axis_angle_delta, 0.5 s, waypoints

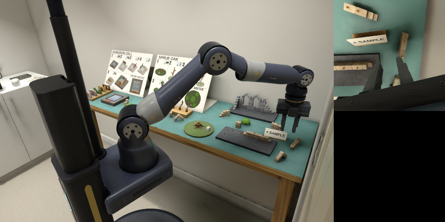R 587 -328 85, 0 0 -100, 46 -89 0, 30. Base. Camera -256 -647 598, 53 72 -46, 78 -62 -7

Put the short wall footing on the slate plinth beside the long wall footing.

position: 1.6 -3.1 -4.1; rotation: -0.02 -0.02 -1.00 23.9
base: 0.0 0.0 0.0
